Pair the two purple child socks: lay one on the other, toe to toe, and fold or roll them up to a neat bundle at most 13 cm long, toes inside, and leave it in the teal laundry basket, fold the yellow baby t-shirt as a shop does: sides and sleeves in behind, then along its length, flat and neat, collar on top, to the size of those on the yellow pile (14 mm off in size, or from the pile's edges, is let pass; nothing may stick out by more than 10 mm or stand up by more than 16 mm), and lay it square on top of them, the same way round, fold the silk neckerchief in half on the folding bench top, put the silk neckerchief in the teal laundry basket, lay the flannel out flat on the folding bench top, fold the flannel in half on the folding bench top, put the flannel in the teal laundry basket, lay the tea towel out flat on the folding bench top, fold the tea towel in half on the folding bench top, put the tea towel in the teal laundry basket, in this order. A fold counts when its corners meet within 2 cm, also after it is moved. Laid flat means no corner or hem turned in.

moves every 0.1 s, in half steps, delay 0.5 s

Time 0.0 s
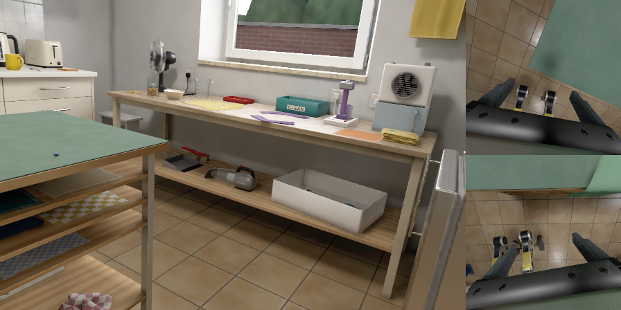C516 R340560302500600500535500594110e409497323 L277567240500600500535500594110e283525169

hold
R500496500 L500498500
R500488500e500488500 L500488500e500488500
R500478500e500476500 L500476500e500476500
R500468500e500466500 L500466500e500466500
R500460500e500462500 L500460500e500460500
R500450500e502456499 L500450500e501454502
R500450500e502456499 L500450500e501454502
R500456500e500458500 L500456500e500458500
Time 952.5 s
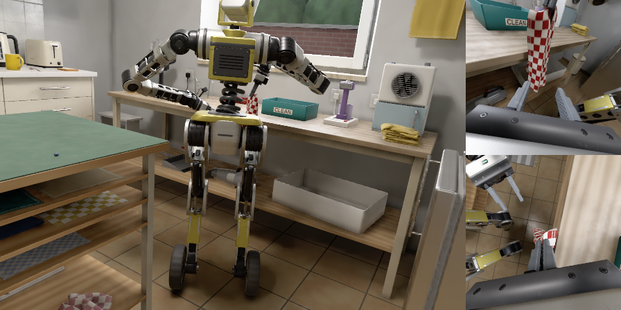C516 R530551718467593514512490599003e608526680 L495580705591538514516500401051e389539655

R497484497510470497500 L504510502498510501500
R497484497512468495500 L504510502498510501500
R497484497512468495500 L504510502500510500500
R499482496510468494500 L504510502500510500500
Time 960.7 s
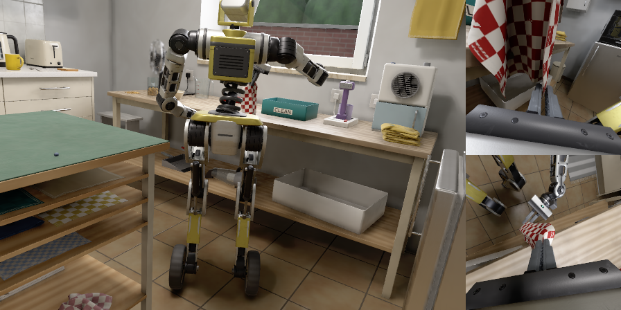C516 R528537714468594513427467559003e607517687 L527598708598517490490500400009e428560666

L500500500500500500507
hold
L500500500500500500490
hold
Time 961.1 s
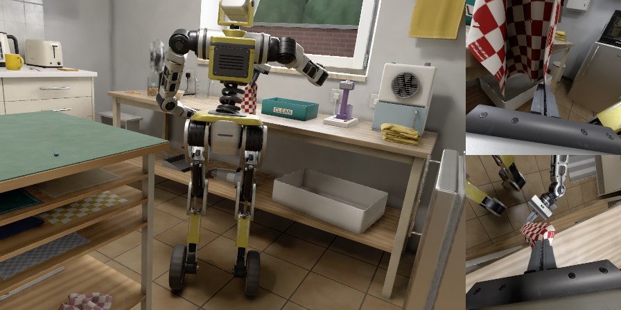C516 R528537714468594513427467559003e607517687 L527598708598517490490500400002e428560666

hold
hold
hold
hold
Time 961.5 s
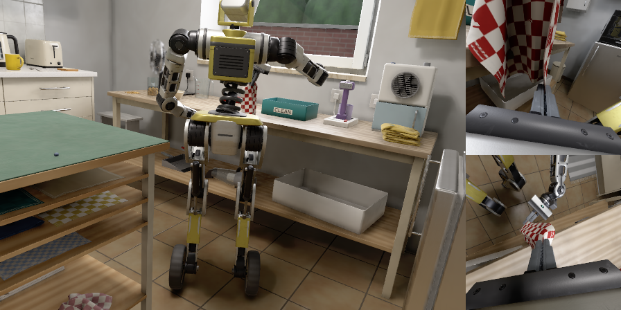C516 R528537714468594513427467559003e607517687 L527598708598517490490500400002e428560666

R496500498498506501500 L484498503501500504500
R492500494494512500500 L468496506503500510500
R487502490493518498500 L454494508504502515500
R485502489492522499500 L447492508506502516500
R484502487490526498500 L439490512507502518500
R483502486490528498500 L435488510506502519500
R481502487490528498500e483490520 L437488512506502519500
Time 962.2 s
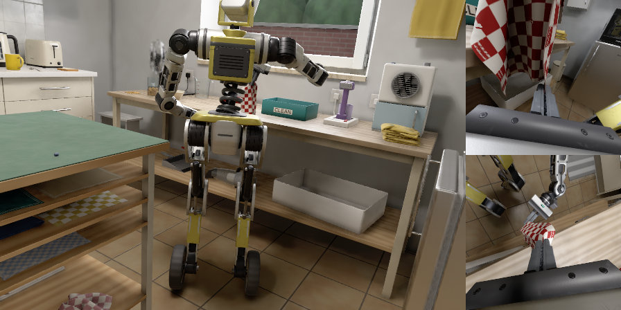C516 R526537714469594512430469565003e606517688 L522598709597522491490501400002e424559666

R483502486490528498500e490478519 L441488508506504519500
R484500487490526498500e489482518 L445486510504504517500
R484502487490524498500e490484516 L447484508506502516500
R485502489492524499500e489480515 L451484507506502516500
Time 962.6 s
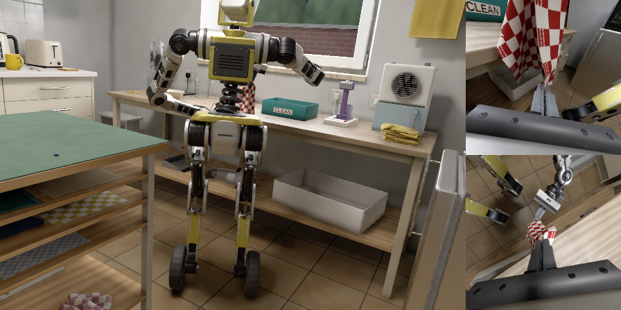C516 R523537711472595512442473577003e601518691 L511596711594534491489504401002e412552668

R485500489492524499500e486486514 L451480507504502517500
R485500489493524498500 L451478507504504517500
R485502489493524498500 L451478507506504516500
R485502489493526498500e483488514 L454478508506504516500
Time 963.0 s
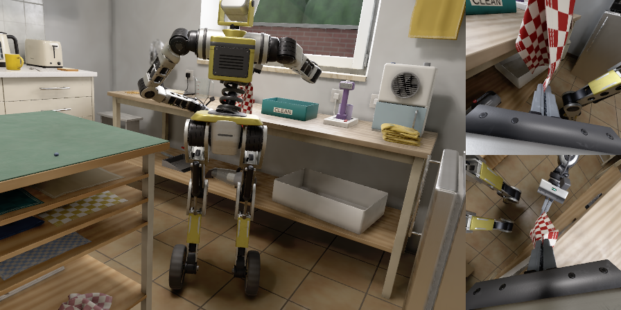C516 R519538708476597510460481590003e599514695 L497593713587548491486507401002e402545670

R487502488493526498500e489474515 L455476506504504517500
R487502488493524498500 L457474505504504517500
R485502489493524498500 L457474505504502517500
R485502489492524496500e479486515 L457472505504502517500
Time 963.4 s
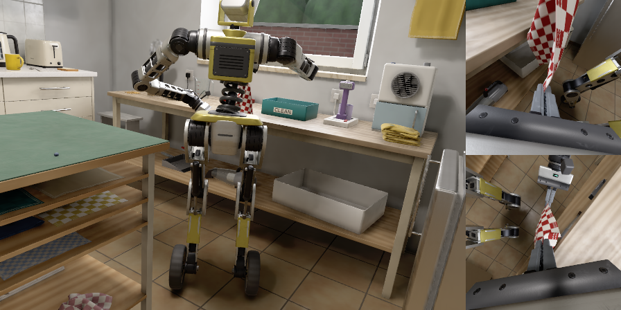C516 R516538706479597509477486596003e595512698 L487588715580559491483509402002e394537671

R485502489495524497500e482472516 L457470505503504516500
R485500489495524497500e480480514 L460470505503504516500
R484500487493526498500e476492512 L461470504506504516500
R485502489493526498500 L461468504504504517500
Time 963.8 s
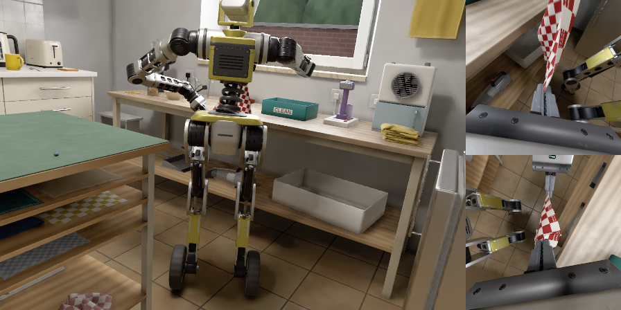C516 R513539704481598508493491599003e591509701 L479583716573568492480509402002e389529671

R487502488495524497500 L461468504504504517500
R487502488495524497500e478484511 L464466501503506516500
R484502487495524497500e479470512 L464466501503506516500
R485500489495526497500 L466466503503504516500
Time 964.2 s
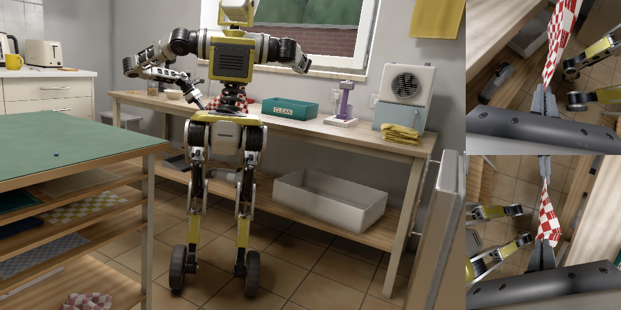C516 R510539701485599506512496599003e587505704 L470577717564577492477510403002e384523671

R485500489496526495500 L467464502504504517500
R485502489497524497500 L469462500503504519500
R485502489497524497500 L469462500501504517500
R485502489495524497500 L472462501503504516500
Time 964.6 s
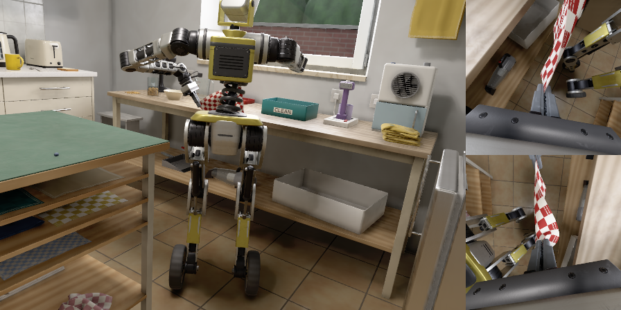C516 R507539699488599505530499595003e582502707 L462569718553584493472509404002e382517671

R485502489495526497500e477486507 L473462499503506516500
R484502487496528495500e475470508 L473458496503506519500
R484502487496528495500e475474508 L473454496502506521500
R483502486496530495500 L472450495502506521500
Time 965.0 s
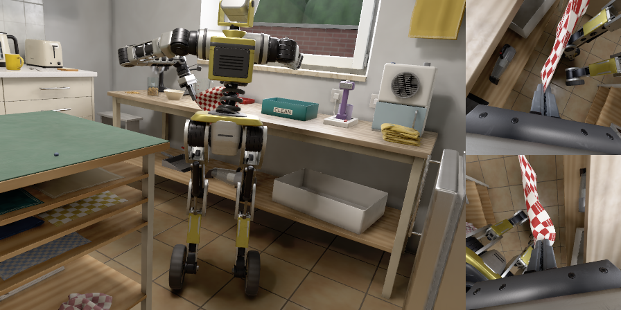C516 R504540696492600504547500588003e577501709 L455561718542591494469508405002e380512671

R481502484496532495500 L475446495502506521500
R483500486498530494500 L476448494501506520500
R486502486499526496500 L479456494501504517500
R488502489497520497500 L485466497500504513500
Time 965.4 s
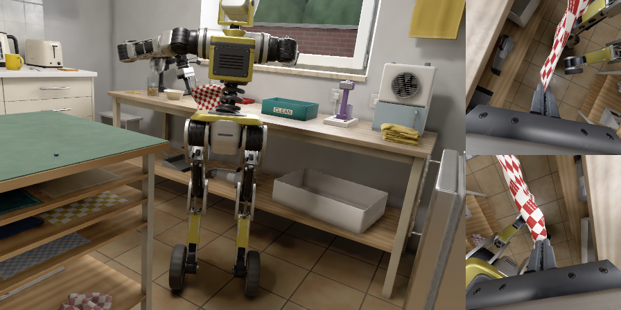C516 R500540693496600502566502575003e572497711 L448551717526596495463505407002e380507672

R492502494499514498500 L490476498501504510500
hold
R500500500500502500500
L500500500
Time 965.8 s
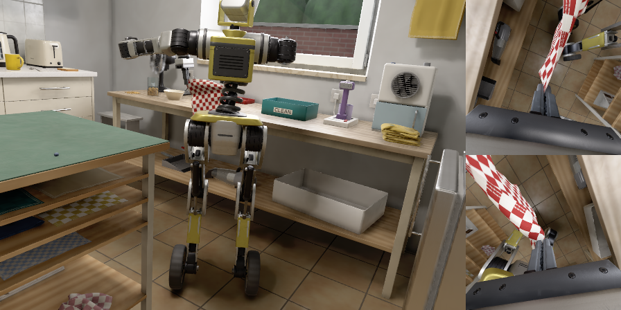C516 R496541690499600501580500561003e565496712 L443541716514599496460502408002e381504675

hold
hold
hold
hold
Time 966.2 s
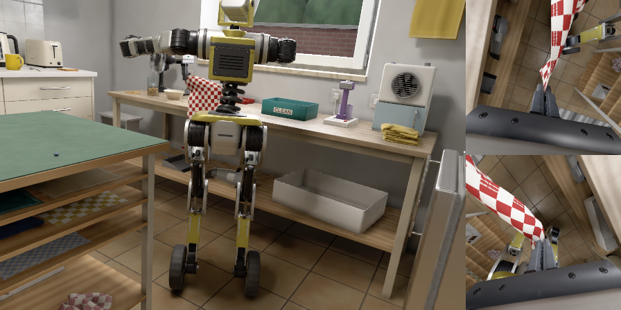C516 R495541690500600500583500555003e563496712 L442538716510599496459500409002e381503677

hold
hold
hold
hold
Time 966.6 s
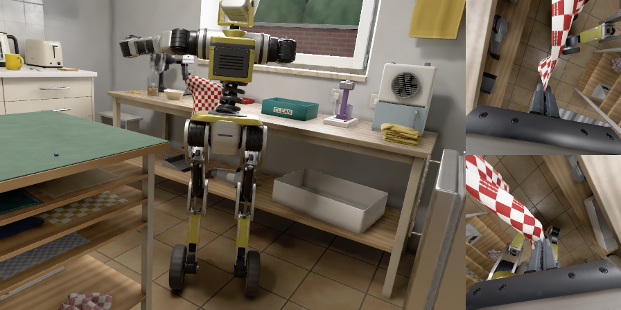C516 R495541690500600500583500555003e563496712 L442538716510599496459500409002e381503677

hold
hold
hold
hold
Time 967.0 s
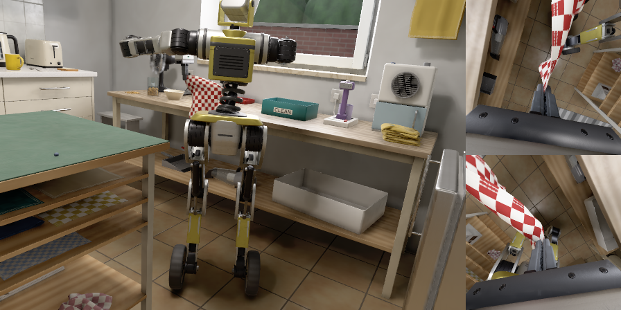C516 R495541690500600500583500555003e563496712 L442538716510599496459500409002e381503677

hold
hold
hold
hold
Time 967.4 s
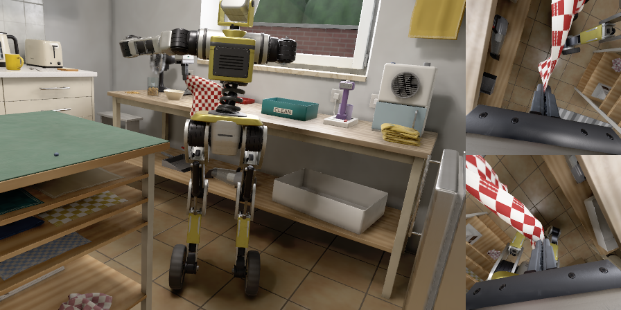C516 R495541690500600500583500555003e563496712 L442538716510599496459500409002e381503677

hold
hold
hold
B502500505
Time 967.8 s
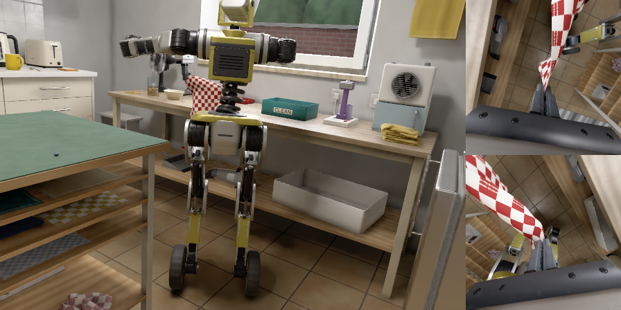C516 R495541690500600500583500555003e563496712 L442538716510599496459500409002e381503677

B508500517
R500500500 B516500534
L496502501 B522501550
R498500501 B526502561
L499500498500498500500 B529502566
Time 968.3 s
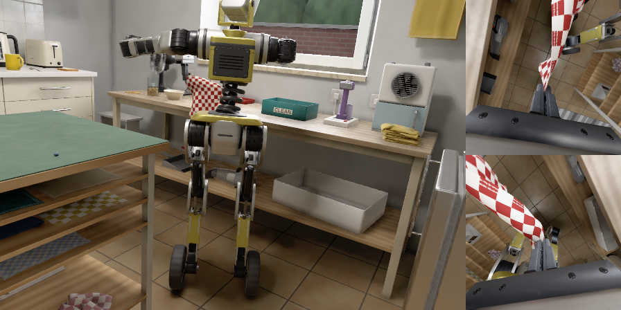C516 R495541690500600500583500556003e563496712 L442538716510599496459500409002e381503676

B529502566
B527501561
B522501551
B516501537
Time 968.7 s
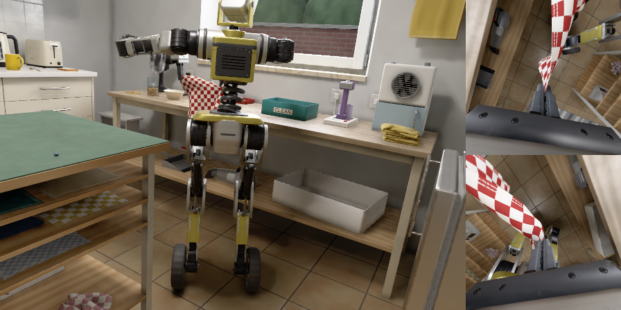C516 R488541696500600500576500564003e550496729 L432538716510599497469500405002e375503668

B509500521
R502500499 B503500503
L501498502 B503500485
B508500470
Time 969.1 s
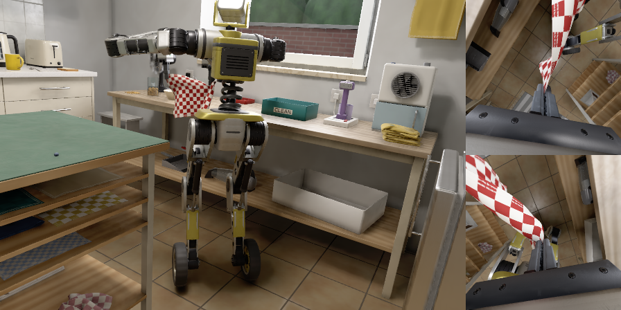C516 R474541704500600500563500578003e530496748 L415538713510599499489500401002e369503656

L501500504 B514499457
R503502503 B519499445
L501500502500502500500 B521499435
B523499430
